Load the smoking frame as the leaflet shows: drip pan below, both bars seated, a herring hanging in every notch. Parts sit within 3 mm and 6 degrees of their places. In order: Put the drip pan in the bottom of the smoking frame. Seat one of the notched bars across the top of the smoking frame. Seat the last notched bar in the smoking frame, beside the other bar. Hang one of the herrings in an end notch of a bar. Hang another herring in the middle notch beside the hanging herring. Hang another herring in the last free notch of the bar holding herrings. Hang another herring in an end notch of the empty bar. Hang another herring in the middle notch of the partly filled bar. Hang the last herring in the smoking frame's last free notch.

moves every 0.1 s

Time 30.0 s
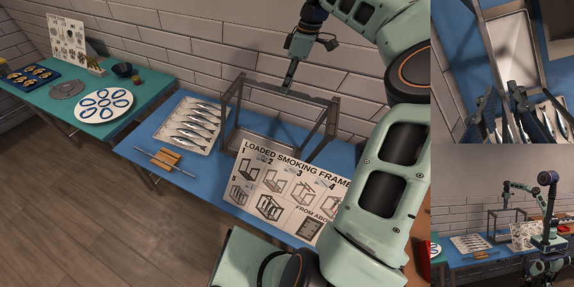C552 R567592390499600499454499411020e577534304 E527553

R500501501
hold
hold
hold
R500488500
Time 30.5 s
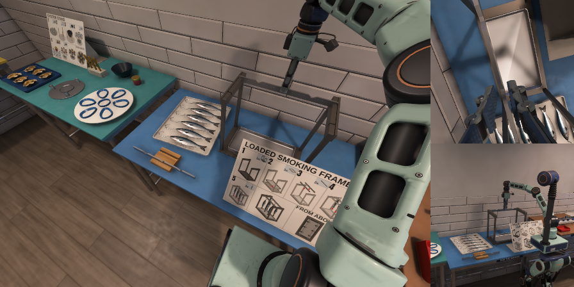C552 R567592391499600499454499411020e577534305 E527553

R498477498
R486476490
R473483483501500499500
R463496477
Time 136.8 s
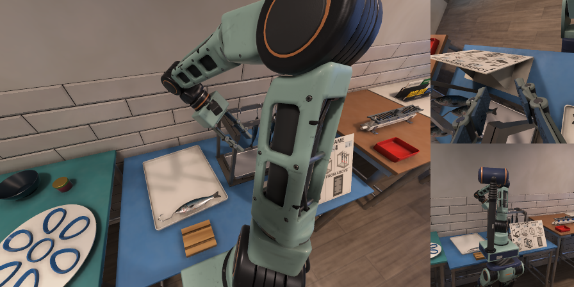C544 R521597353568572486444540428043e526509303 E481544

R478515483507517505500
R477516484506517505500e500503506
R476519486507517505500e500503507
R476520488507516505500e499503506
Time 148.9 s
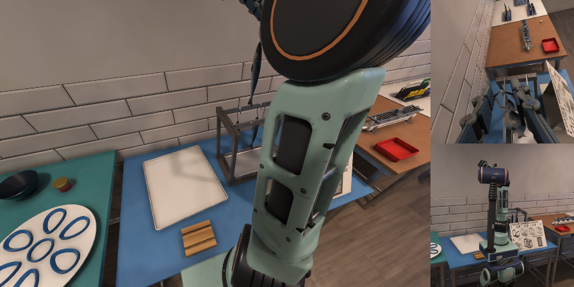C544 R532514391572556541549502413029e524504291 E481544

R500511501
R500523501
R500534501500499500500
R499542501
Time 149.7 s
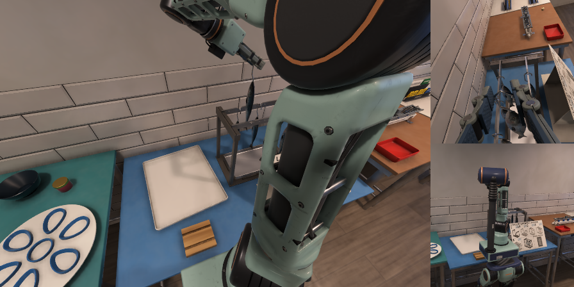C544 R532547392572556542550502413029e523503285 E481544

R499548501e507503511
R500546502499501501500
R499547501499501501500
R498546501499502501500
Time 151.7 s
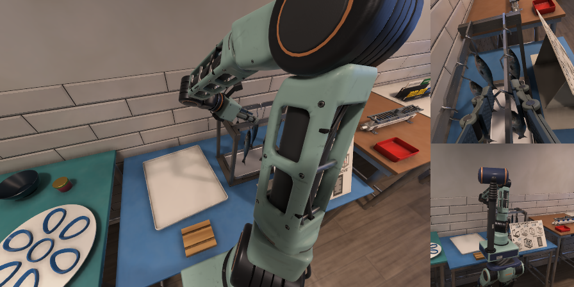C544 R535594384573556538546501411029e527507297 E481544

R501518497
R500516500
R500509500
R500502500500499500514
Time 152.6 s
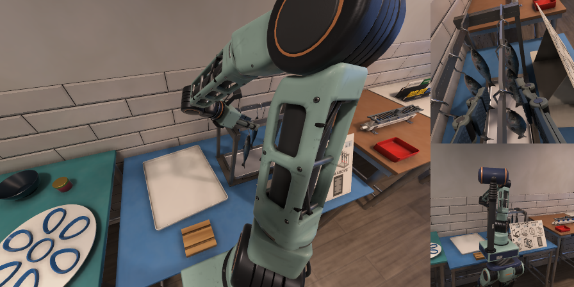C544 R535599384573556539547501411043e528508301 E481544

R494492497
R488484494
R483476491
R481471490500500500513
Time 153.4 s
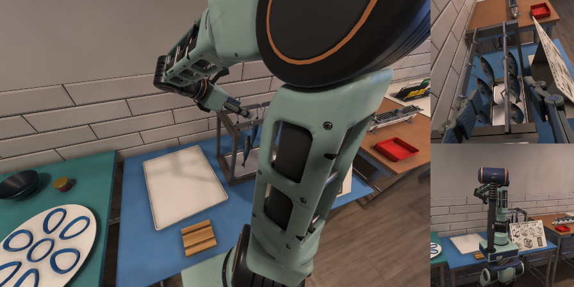C544 R523577377573557538546501411069e521503286 E481544

R488471494
R492480496500500499500
R496490499
hold
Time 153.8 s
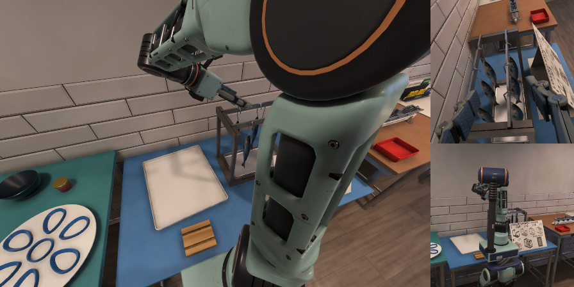C544 R519568375573556539547501411075e520503282 E481544

hold
hold
hold
hold
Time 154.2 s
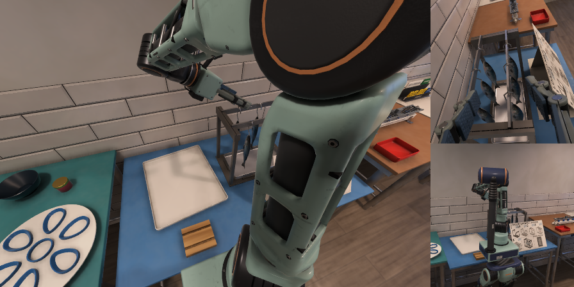C544 R519568375573556539546501411075e520503282 E481544

hold
hold
hold
hold
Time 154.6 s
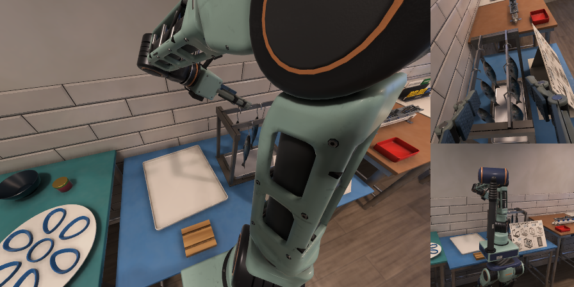C544 R519568375573556539546501411075e520503282 E481544

done
